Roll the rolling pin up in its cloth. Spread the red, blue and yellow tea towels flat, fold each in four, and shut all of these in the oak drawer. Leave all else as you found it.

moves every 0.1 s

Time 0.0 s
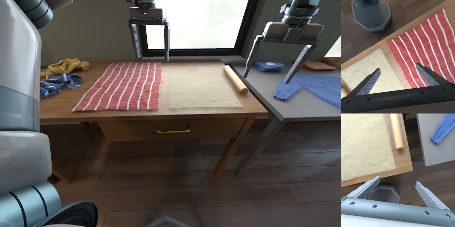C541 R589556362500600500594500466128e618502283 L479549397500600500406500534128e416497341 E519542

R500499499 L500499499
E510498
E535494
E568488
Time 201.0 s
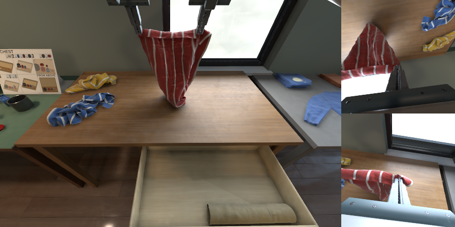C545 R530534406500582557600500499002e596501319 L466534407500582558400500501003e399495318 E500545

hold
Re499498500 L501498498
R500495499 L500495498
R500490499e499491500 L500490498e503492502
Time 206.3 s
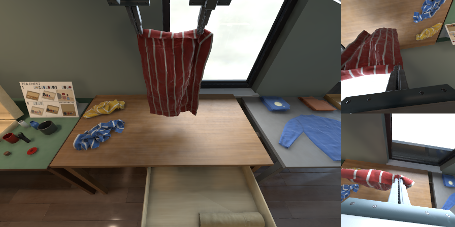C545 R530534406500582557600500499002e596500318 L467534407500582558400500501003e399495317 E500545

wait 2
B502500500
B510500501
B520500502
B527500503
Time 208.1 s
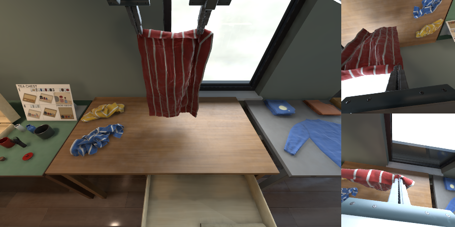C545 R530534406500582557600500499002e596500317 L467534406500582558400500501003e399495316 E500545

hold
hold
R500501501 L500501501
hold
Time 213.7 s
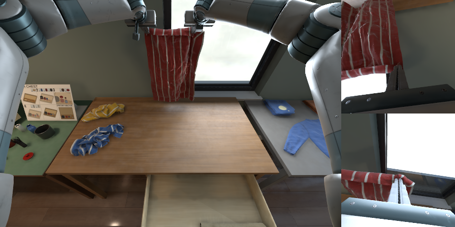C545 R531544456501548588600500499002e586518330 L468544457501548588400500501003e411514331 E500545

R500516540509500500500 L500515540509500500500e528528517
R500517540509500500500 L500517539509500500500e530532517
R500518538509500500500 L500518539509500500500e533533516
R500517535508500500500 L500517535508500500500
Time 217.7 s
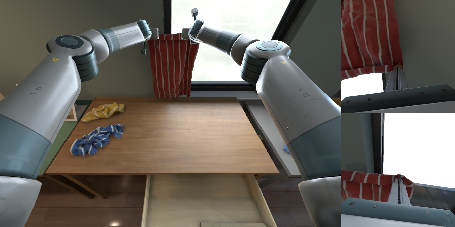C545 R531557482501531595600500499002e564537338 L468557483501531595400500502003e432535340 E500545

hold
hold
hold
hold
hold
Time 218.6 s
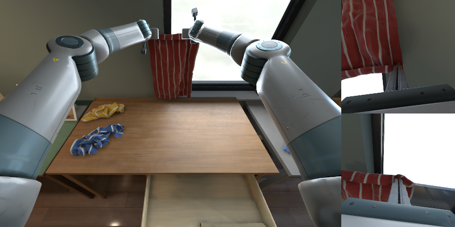C545 R531557482501531595600500499002e564537338 L468557483501531595400500502003e432535340 E500545

hold
hold
hold
hold
R500506493499500500500 L500506493499499500500
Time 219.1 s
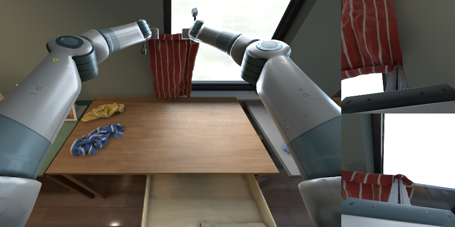C545 R531557482501531595600500499002e564537338 L468557483501531595400500502003e432535340 E500545

R500514489498500500500 L500515490498499500500
R501526483496500500500 L499526483496500500500
R502533477495500500500 L499533477495500500500e481507499
R501538467492500500500 L500537467493500499500e474501497
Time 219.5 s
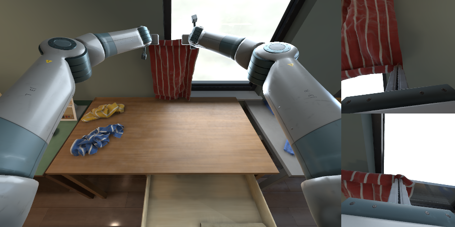C545 R531566477501535594600500499002e570539338 L468566478501535594400500501003e426536339 E500545

R500538459490500500500 L500538459491500500500e470501495
R500538453489500500500 L500537453489500500500e470499494
R500537451489499500500 L500537450488500500500e472500494
R500538450488500500500 L500537450488500500500e476499494
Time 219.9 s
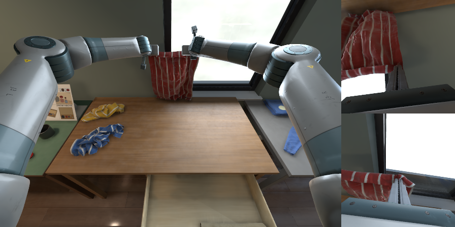C545 R531579462501546589600500499002e583540336 L468579463501546589400500501003e414535337 E500545

R501538451488500500500 L500537451488500500500
R500538451488500500500 L500538452488500500500
R500538452488500500500 L500538452488500500500
R500538451488500500500 L500538451488500500500e485505496
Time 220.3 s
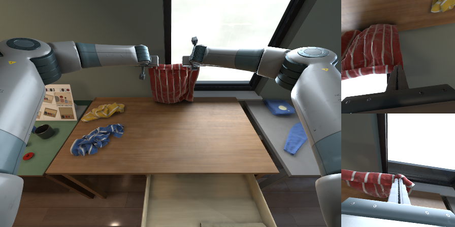C545 R531592446501557582600500499002e592541333 L467593447501558582400500501003e405535335 E500545

R500538451488500500500 L500537451488500500500e485504495
R500538451488500500500 L499537451488500500500e487505496
R500538452488500500500 L500538451488500500500e489507497
R500538452488500500500 L500538452488500500500e490507497
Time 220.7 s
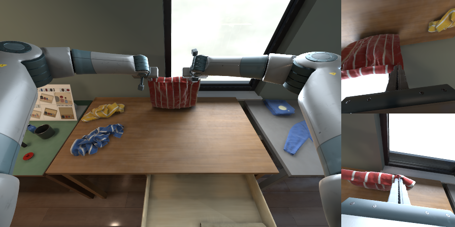C545 R531606430501568573600500499002e598543332 L467606430501568573400500501003e400536334 E500545

R500538452488500500500 L500538452488500500500
R500538452488500500500 L500538452488500500500
R500538452488500500500 L500538452488500500500
R500538452488500500500 L500538452488500500500e495511499
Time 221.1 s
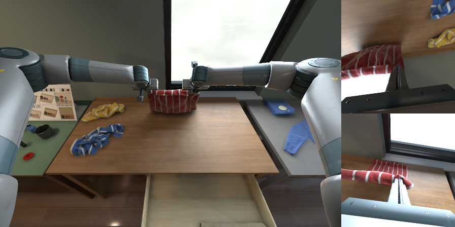C545 R531619413501577563600500499002e602546330 L467619414501578563400500501003e396540332 E500545

R500538452488499500500 L500538452488500500500e495512499
R500538452487499500500 L500538452488500500500e497513500
R500538452487500500500 L500538452487500500500e497514500
R500538452486500500500 L500539452486500500500e500514501
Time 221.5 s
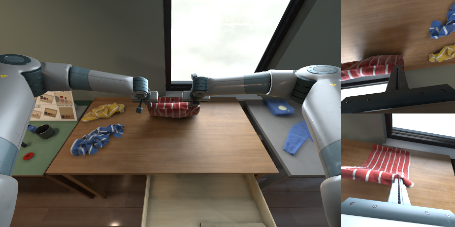C545 R530633397500586551600500499002e605551329 L467633398501586551400500501003e393544332 E500545

R501539452486500500500 L500539452486500500500
R501539452486500500500e501515499 L500539452486500500500
R501539452486500500500e499514500 L500538452486500500500
R499538452486500500500e498517500 L500537452486500500500
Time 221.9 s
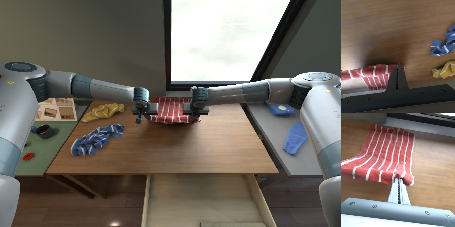C545 R531647381500593537600500499002e606556328 L467647382501593537400500501003e392548332 E500545

R499538452485500500500e497520500 L500538451485500500500
R500538452485500500500e498522499 L500537452485500500500
R500538452486500500500e498520499 L500538452485500500500
R500538452485500500500e499522498 L500538452485500500500
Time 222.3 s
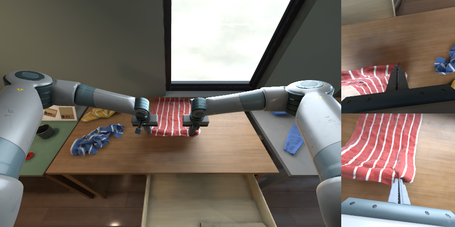C545 R530660365500598520600500499002e606562328 L466660366500598520400500501003e393555332 E500545

R500537452484500500500 L500538451484500500500
R500538451483500500500 L500538451483500500500
R500538451483500500500 L500538452483500500500
R500537451482499500500 L500537451482500500500e506527499
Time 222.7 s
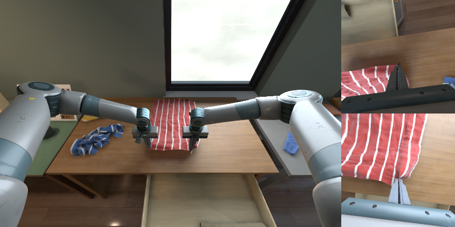C545 R530674349500600500600500499002e605571327 L466674349500600500400500501003e393564331 E500545

R501535451483500500500 L500535450483500500500e507526499
R501530453485500500500 L500530452485500500500
R500526456488500500500 L500525456488500500500
R500519463491500500500 L500519463491500500500
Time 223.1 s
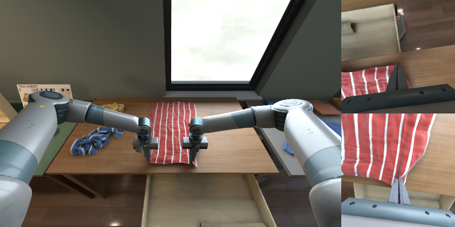C545 R530684333500599483600500499002e604579325 L466684334500599483400500501003e395573331 E500545

R500514471494500500500 L500514472494500500500
R500507483 L500508482
R500503491
hold
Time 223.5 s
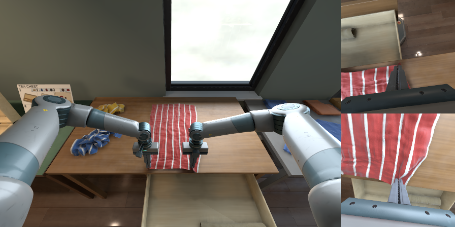C545 R530687327500598479600500499002e604583324 L466687328500598479400500501003e395576330 E500545

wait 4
R500499501 L499499501
R500499502
L500499501
L500499500
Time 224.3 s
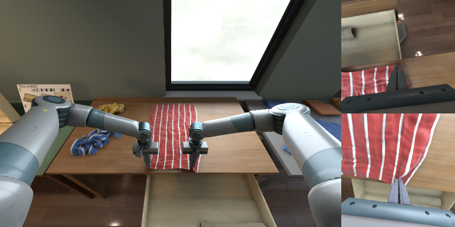C545 R530687328500598479600500499002e604583324 L466687329500598479400500501003e395576330 E500545

hold
hold
R500503498503500500500 L500503499503500500500
R500508498506500500500 L500508498506500500500
R500513498510500500500 L500513498511500500500
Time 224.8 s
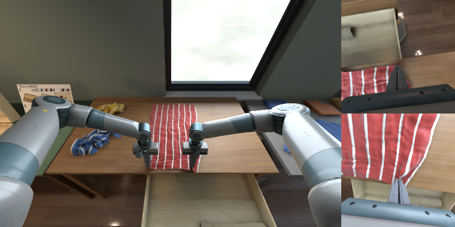C545 R530688328500598482600500499002e604583324 L466688329500598482400500501003e395577330 E500545

R500515499514500500500 L500515498514500500500e500508498
R500513499514500500500 L500513499514500500500
R500510499512499500500e499506498 L500509499511500500500
L501504500507500500500
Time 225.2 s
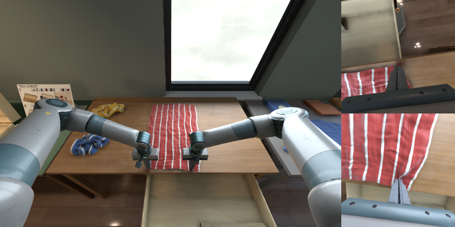C545 R530693328500600497600500499002e605586323 L466693329500600497400500501003e394580329 E500545

hold
R500502500501500500500
hold
hold
hold
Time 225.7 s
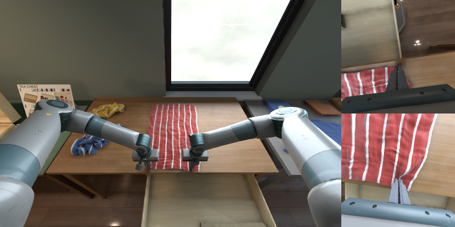C545 R530693329500600500600500499002e604586323 L466693329500600500400500501003e395580329 E500545

R503502500500500500540 L497502500500500499540
R506502500500500500540 L493502500500500499540
R512502500500500500540 L488502499500500500540
R515502499500500500518 L485501499500500500512
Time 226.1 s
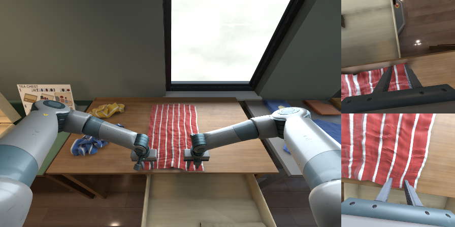C545 R532693329500600500600500499048e606586323 L464693329500600500400500501049e393580328 E500545

R515502499 L485501498
R512502499 L487501499
R508502499
R505502499 L496502499
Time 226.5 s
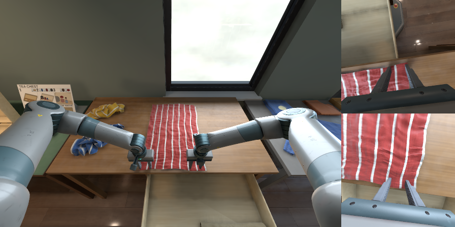C545 R535693329500600500600500499049e609585321 L460693329501600500400501501050e389579327 E500545

hold
hold
hold
R504495499 L496495499
R505487500 L495487500
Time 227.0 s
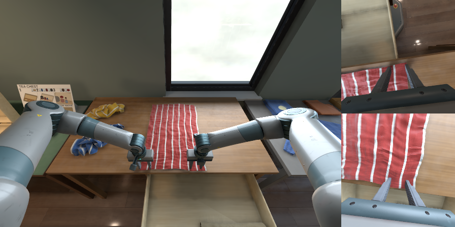C545 R536693328500600500600500499050e610585321 L460692329500600500400500501050e389579326 E500545

R504475503 L496475503e496480503
R503467506 L498467506
R501465513 L499465514
R501469521 L499468521
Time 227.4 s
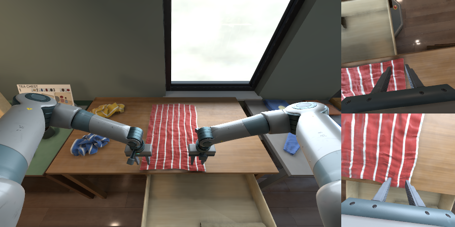C545 R537682332500600500600500499050e612578321 L459682332500600500400500501050e386572327 E500545

R500476523 L500476523
R500483520 L500483520
R499490512 L500491512
R500495505 L500495505
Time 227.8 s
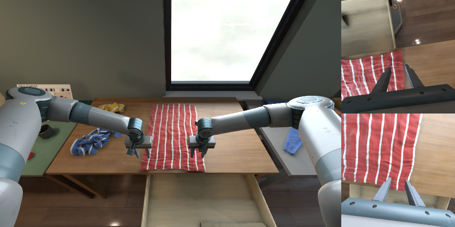C545 R537677338500600500600500499050e612573322 L459677338500600500400500501050e386566327 E500545

hold
hold
hold
R500497504500503500504 L500497504500503500504
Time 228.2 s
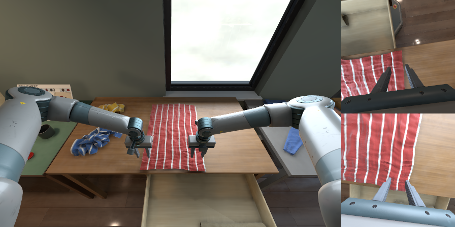C545 R537677338500600500600500499050e612573323 L459676339500600500400500502052e386566328 E500545

R501494509500507500500 L500494510500506500500
R502489516500512500500 L500489517500511500500
R503485521500516500500 L501485523500515500500
R504483525500518500500 L501482527500518500500e509481507
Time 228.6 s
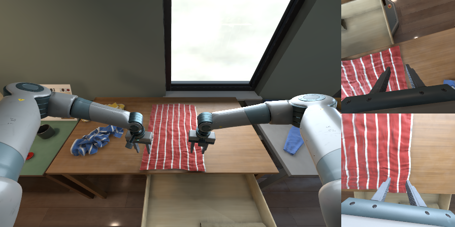C545 R538673344500600500599500485054e613571323 L459673345500600499401500515054e387563329 E500545

R504482527500519500500 L501482528500520500500
R504482528500520500500 L500482529501521500500
R504482528501521500500 L500483529501521500500
R504483528501521500500 L500483529501520500500
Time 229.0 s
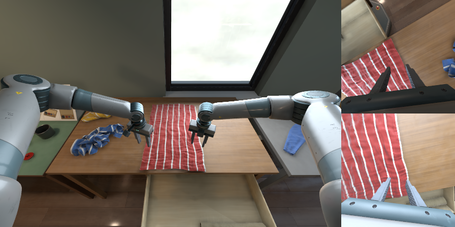C545 R539667354500600500592500461054e612569323 L459667355500600500408500539054e389557330 E500545

R504483527500520500500e494492505 L500483528500520500500
R504484527500520500500e494492505 L501484528500520500500
R503485526500520500500e492492506 L501485528500521500500
R503486526501521500500 L501486527500521500500
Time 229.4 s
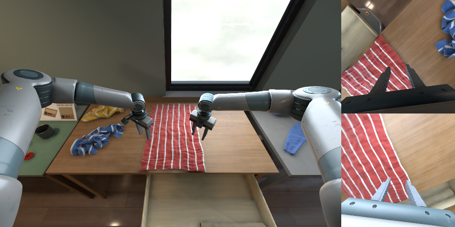C545 R541662364500600499580500440054e611565324 L460662365500600499420501560054e392554332 E500545

R503486526501520500500 L500486526501521500500
R503487525501520500500 L500486526501520500500
R503487525500520500500 L500487525501520500500e511496505
R503488524500521500500 L500488526501520500500e515497507
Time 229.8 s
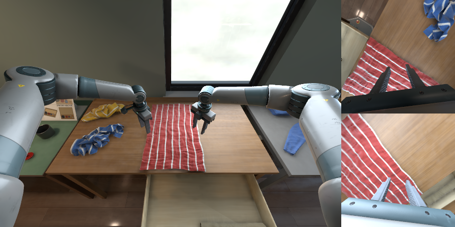C545 R542658373500600499563500422054e609564326 L460657375500600500437501578054e395552333 E500545

R503488524500521500500 L500489525500521500500
R503488524501521500500 L500489525500521500500
R503488524501520500500 L500489524500521500500
R503489524501520500500 L500489524501520500500
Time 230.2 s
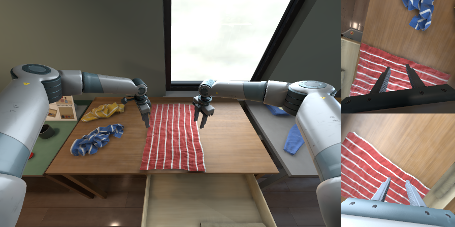C545 R543654381500600500542500409054e606562327 L460654384500600499459501591054e399552334 E500545

R503490523500520500500 L501490524501520500500
R503491523500520500500 L501491523501520500500
R503491522500520499500 L501491523501520500500
R503492521500520499500 L500491522501520500500
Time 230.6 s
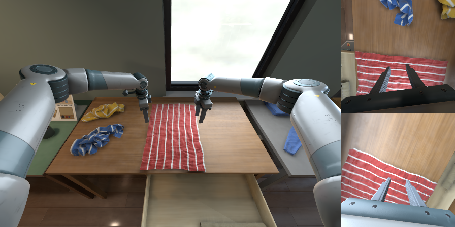C545 R544651389500600499519499402054e602562329 L460651392500600500481501598054e403553336 E500545

R502492519501519500500 L500492520500519500500
R502494516501516500500 L500494516500516500500e516504505
R501495512501512500500 L500495512500512500500e514502504
L500497507501507500500
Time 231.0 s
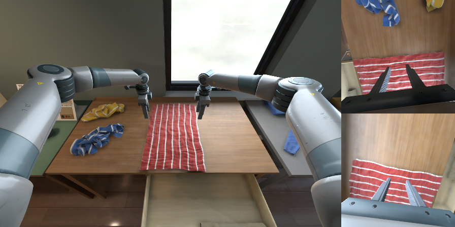C545 R545649395500600500500500400054e599561331 L461649398500600499500501600054e407553337 E500545

R500497503
hold
hold
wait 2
R500503498 L500502498
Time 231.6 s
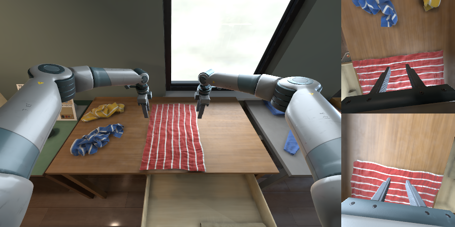C545 R545649396500600500499500400054e598561331 L461649399500600500501500600054e407553337 E500545

R500509498e495510502 L500508498e505513501
R500517498e495517502 L500516498e505520501
R500524499e495524502 L500524499e506527502
R500528499e495530502 L500529499e506532502
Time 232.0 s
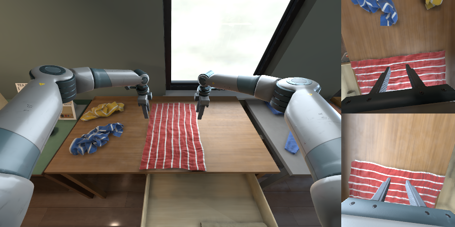C545 R545650396500600500499500400054e598562332 L461650399500600500501500600054e408554337 E500545

R500527499e496530501 L500528499e505531501
R500524499e496527501 L500524498e504528501
R500522498e496525501 L500522498e504526502
R500520498e496524502 L499519498e504525501
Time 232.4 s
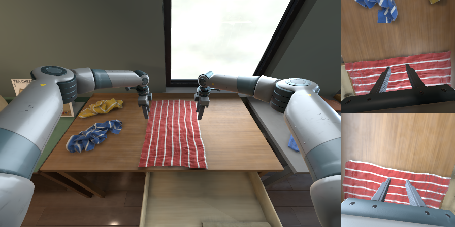C545 R545651396500600500499500400054e598562331 L461651398500600500501500600054e408554337 E500545

R500522498e496526502 L499522499e505528501
R500522499e496526502 L499522499e504528501
R500525499e496528502 L500525499e505530501
R500526499e496529502 L500526499e505530501
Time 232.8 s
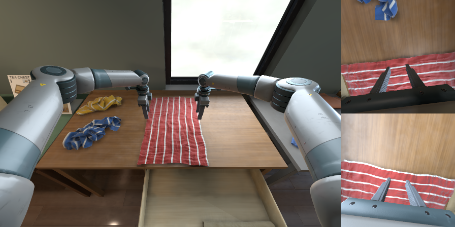C545 R545651396500600500499500400054e598562331 L461651399500600500501500600054e408554337 E500545

R500527499e496531501 L500527499e505531501
R500523499e496527501 L500524499e504528501
R500521499e496525501 L500521498e504526501
R500518499e496522502 L500518498e504523501
